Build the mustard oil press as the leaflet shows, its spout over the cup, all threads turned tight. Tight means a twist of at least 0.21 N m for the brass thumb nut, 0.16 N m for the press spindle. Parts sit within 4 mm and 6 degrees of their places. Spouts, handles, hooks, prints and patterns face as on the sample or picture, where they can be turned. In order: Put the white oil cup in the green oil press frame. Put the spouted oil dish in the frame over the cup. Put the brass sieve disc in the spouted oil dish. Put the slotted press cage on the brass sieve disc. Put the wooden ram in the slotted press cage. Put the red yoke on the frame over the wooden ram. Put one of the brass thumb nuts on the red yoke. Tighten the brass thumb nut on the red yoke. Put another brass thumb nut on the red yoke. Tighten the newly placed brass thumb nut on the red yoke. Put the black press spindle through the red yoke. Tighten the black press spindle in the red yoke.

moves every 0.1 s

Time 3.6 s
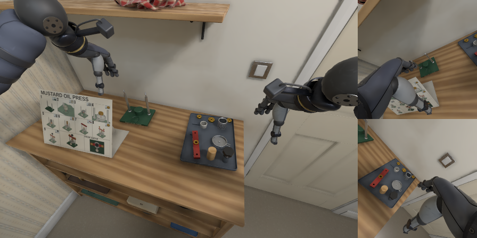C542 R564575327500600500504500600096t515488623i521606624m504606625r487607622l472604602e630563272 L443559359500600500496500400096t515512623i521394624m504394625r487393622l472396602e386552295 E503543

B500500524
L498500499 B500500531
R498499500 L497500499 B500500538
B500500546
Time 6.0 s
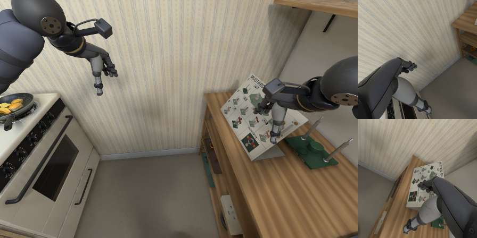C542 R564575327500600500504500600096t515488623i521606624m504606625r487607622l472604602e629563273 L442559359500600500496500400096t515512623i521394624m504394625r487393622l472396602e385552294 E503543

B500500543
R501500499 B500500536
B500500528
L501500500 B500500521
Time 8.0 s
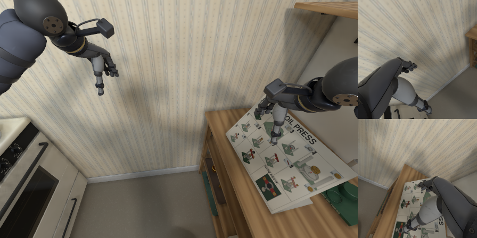C543 R564576327500600500504500600096t515488623i521606624m504606625r487607622l472604602e629563271 L443559359500600499496499400096t515512623i521394624m504394625r487393622l472396602e385552293 E503543

B500500491
B498500479
B499500466
R503501501 L504501502 B500500454
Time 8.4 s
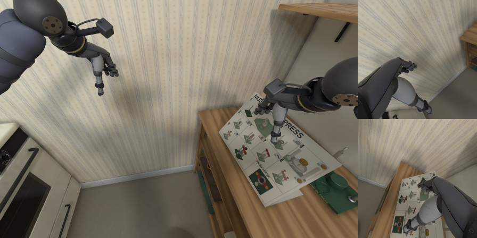C542 R564575327501600500504500600096t515488623i521606624m504606625r487607622l472604602e629563275 L443559359500600500496500400096t515512623i521394624m504394625r487393622l472396602e385552293 E503543

L504501503 B501500444
B501500435
R501499499 B500500429
R501499498 B500500424
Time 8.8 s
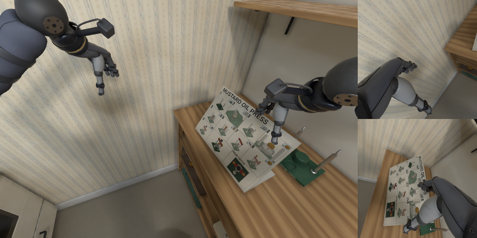C543 R565575327500600500504500600096t515488623i521606624m504606625r487607622l472604602e630563272 L443559359500600500496500400096t515512623i521394624m504394625r487393622l472396602e386552294 E503543

L501499499 B500500422
B500500421
B500500423
B500500426
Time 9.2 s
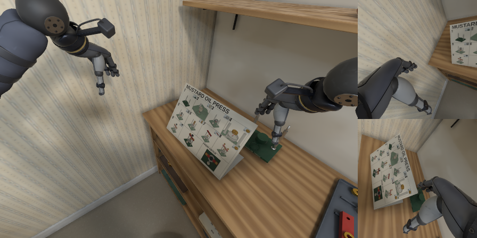C543 R565575327500600500504500600096t515488623i521606624m504606625r487607622l472604602e628563275 L443559359500600500496500400096t515512623i521394624m504394625r487393622l472396602e384552291 E503543

B500500432
B500500439
B500500449
L498500500 B500500460
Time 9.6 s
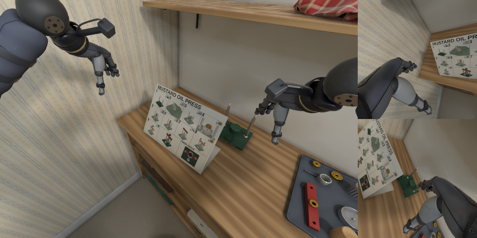C542 R565575327500600500504500600096t515488623i521606624m504606625r487607622l472604602e629563274 L443559359500600500496500400096t515512623i521394624m504394625r487393622l472396602e384552293 E503543

R498500501 B500500472
L498500499 B500500484
L497500499
R498499500
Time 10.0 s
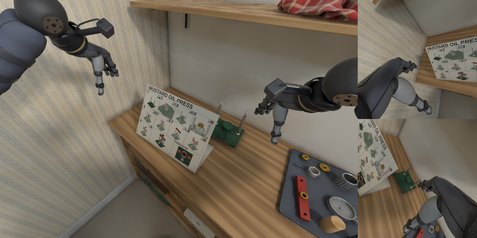C542 R564575327500600500504500600096t515488623i521606624m504606625r487607622l472604602e630563272 L443559359500600500496500400096t515512623i521394624m504394625r487393622l472396602e385552295 E503543

hold
hold
hold
hold
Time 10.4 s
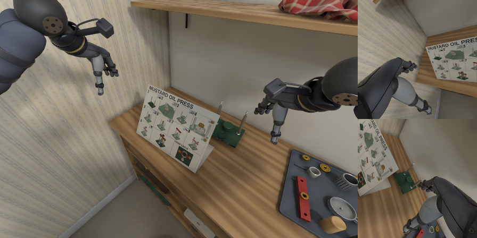C542 R564575327500600500504500600096t515488623i521606624m504606625r487607622l472604602e629563272 L443559359500600500496500400096t515512623i521394624m504394625r487393622l472396602e385552294 E503543

hold
hold
E499500
E485499
E457498
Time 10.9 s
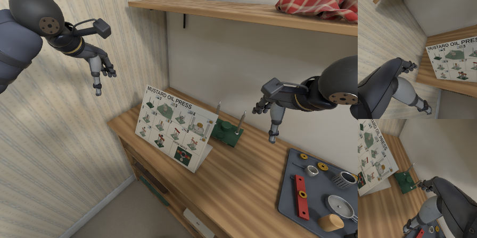C542 R563575328500600500502500600096t515488623i521606624m504606625r487607622l472604602e629563274 L441559358500600500497500400096t515512623i521394624m504394625r487393622l472396602e385552293 E502543

E423497
E392496
E373495
E369495
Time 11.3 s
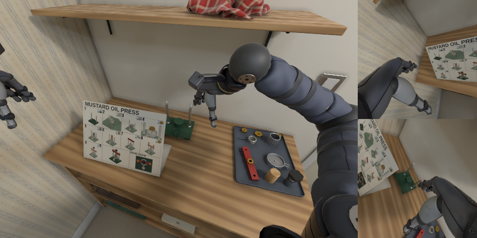C541 R513576345500600500458500591096t515488623i521606624m504606625r487607622l472604602e596563326 L391559318500600500542500409096t515512623i521394624m504394625r487393622l472396602e369552235 E475542

E382495
E409496
E445498
hold
